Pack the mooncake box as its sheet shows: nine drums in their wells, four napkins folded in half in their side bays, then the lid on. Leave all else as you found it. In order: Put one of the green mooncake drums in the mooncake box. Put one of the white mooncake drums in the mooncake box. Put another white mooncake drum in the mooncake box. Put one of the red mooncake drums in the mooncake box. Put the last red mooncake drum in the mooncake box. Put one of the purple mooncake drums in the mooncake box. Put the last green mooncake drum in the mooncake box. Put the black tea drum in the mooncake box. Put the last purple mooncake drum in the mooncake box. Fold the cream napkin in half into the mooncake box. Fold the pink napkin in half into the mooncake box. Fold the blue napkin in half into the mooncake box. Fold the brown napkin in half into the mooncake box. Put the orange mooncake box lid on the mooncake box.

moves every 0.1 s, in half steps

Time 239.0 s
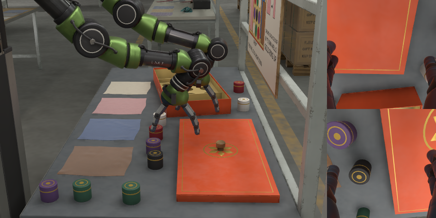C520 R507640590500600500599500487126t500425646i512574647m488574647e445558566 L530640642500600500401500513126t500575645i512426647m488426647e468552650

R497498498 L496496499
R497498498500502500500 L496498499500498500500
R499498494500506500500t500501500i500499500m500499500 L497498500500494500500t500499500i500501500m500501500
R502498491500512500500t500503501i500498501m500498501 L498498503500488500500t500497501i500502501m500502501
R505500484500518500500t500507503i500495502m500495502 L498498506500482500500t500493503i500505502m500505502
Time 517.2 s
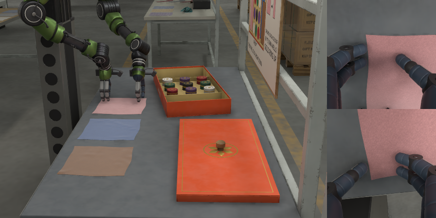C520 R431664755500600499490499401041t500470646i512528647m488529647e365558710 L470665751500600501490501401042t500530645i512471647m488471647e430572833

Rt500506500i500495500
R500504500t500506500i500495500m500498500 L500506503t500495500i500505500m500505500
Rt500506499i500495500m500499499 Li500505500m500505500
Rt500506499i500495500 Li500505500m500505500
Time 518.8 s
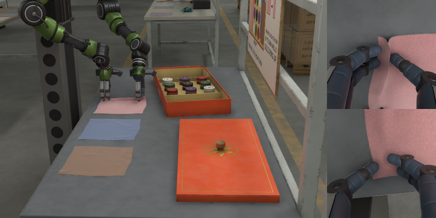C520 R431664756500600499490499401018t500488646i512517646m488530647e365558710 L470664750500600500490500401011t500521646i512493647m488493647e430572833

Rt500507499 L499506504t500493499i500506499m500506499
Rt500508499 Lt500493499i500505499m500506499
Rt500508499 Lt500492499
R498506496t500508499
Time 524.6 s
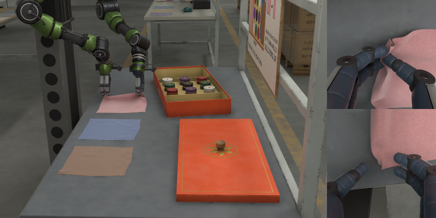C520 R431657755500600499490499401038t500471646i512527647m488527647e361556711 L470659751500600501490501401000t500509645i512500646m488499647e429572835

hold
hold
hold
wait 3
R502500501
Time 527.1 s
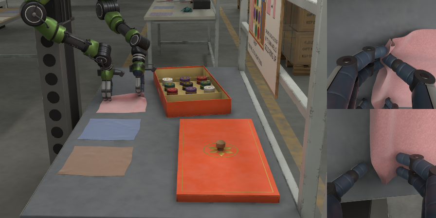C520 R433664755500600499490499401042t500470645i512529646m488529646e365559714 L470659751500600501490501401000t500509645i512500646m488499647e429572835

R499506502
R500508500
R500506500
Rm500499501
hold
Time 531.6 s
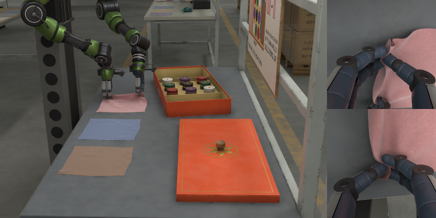C520 R433664755500600499490499401000t500500643i512509647m488513643e365559714 L470659751500600501490501401000t500509645i512500646m488499647e429572835

R496482502502500501500 L500492503498500499500
R496470502 L500486503
R496458502502500501500 L501478506
R495446506 L501466508498498499500
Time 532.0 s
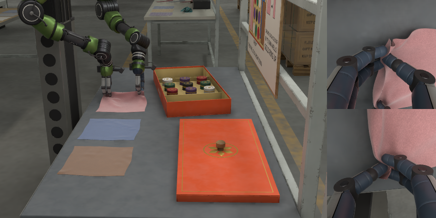C520 R433659755500600500490500400000t500500643i512509647m488513643e363557713 L470656751500600501490501401000t500509645i512500646m488499647e428572836

R495436509502498501500 L500452513
R495426514 L499436517
R495416516500496500500 L500422520499496502500
R496410525 L501412528
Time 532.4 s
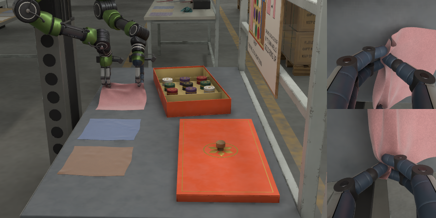C520 R432647757499600500491500400000t500500643i512509647m488513643e360554709 L470646754500600500491500400000t500509645i512500646m488499647e425572841

R497404530500496500500 L500406536500496500500
R498402539500496500500 L500402546500494500500
R497400543500494500500 L501400551500494500500
R499400550500494500500 L502398560500492500500
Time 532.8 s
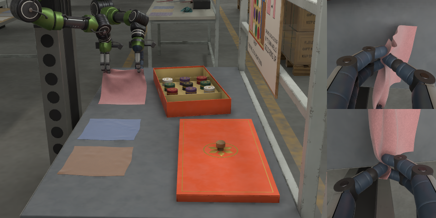C520 R432631763500600500494500400000t500500643i512509647m488513643e363552698 L470631760500600499494499400000t500509645i512500646m488499647e420572847

R501398554500492500500 L503400565
R506402558500492500500 L506402568503492500500
R512406557500492500500 L512406567503492500500
R517414556502492501500 L519414567503492500500
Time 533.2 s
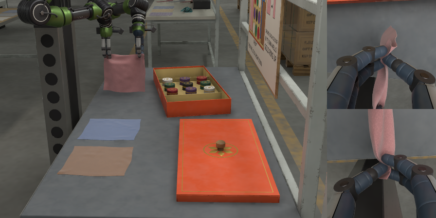C520 R433615771500600500498500400000t500500643i512508647m488513643e373555691 L471615771500600499498499400000t500509645i512500646m488499647e415571852

R524420554500492500500 L526420565500492500500
R533428553500492500500 L534428564500492500500
R541436549500492500500 L541436562500492500500
R550446546 L550446556503492500500
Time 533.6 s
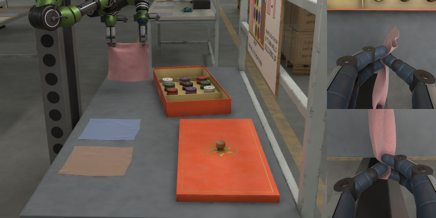C520 R439604780500600500503500400000t500500643i512508647m488513643e382561697 L477604781500600499503499400000t500509645i512500646m488499647e411570852

R559456541499494502500 L559454551503492500500
R569466535499494502500 L571466545503492500500
R580474531500492500500 L579474541
R586482526 L586482536500494500500
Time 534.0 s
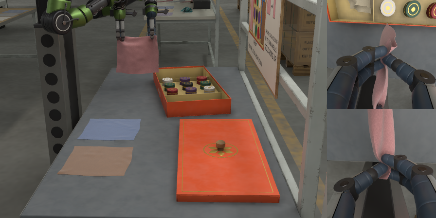C520 R450599785499600500506500400000t500500643i512508647m488513643e390568710 L488598788500600500507500400000t500509645i512500646m488499647e415571846

R590488524500494500500 L590488534500494500500
R591492522500494500500 L591490532500494500500
R591492522500494500500 L591492530
R590494521 L590492527501496498500
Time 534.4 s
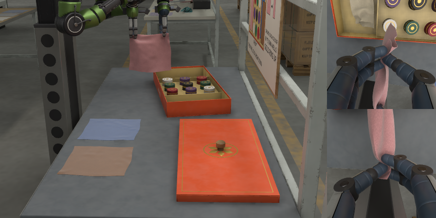C520 R465597789499600500510501400000t500500643i512508647m488513643e400571723 L503597793500600499509499400000t500509645i512500646m488499647e425572840

R587494522 L587494524501496498500
R585496520498498499500 L586496523
R582498518 L583498521
R582498518 L582498518
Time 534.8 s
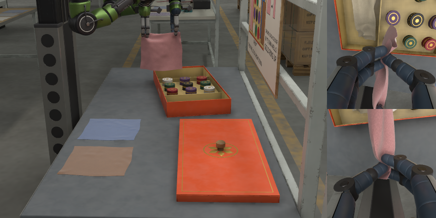C520 R479597792499600500511500401000t500500643i512508647m488513643e412572731 L517596797500600500511500401000t500509645i512500646m488499647e436572837

R581498517 L582498518
R581500517 L581498517
R579502515501500498500 L578500517
R572504515 L573504516
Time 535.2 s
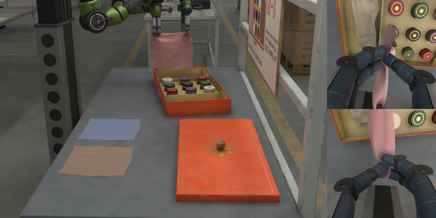C520 R493597795499600500511500401000t500500643i512508647m488513643e423571737 L530597799500600500511500401000t500509645i512500646m488499647e447570835

R565508514 L567508514
R556512513 L559512512
R547516511 L549514512
R537516508 L538514509
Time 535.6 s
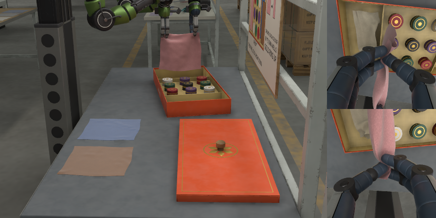C520 R502599797499600500511500401000t500500643i512508647m488513643e431570741 L540599802500600500511500401000t500509645i512500646m488499647e456567834

R528516506 L528514506
R519512505 L520510503
R512508501 L513506503
hold
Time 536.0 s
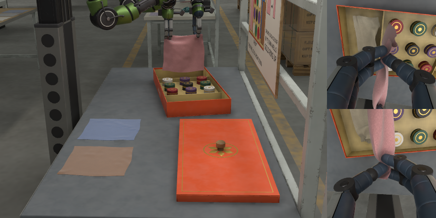C520 R506601798499600500511500401000t500500643i512508647m488513643e434569742 L544601802500600500511500401000t500509645i512500646m488499647e459566834

L502500501
hold
R497500500
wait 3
R497500500 L499500502
R499502502 L498502503
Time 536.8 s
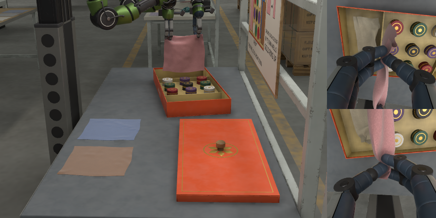C520 R506602798499600500511500401000t500500643i512508647m488513643e434569742 L544601803500600500511500401000t500509645i512500646m488499647e459566834

R496504505 L495506509
R497508508 L495510514
R495512509 L494514521
R497516510 L493518525
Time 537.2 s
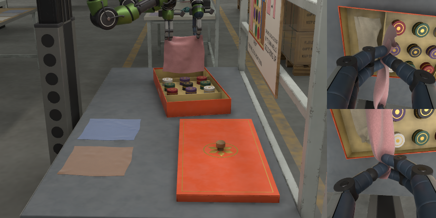C520 R506603799499600500511500401000t500500643i512508647m488513643e434569743 L544602805500600500511500401000t500509645i512500646m488499647e458566835

R497520510 L493524525
R497526510500500497500 L494528521502500501500
R497530508 L495532514
R498534503 L497536508
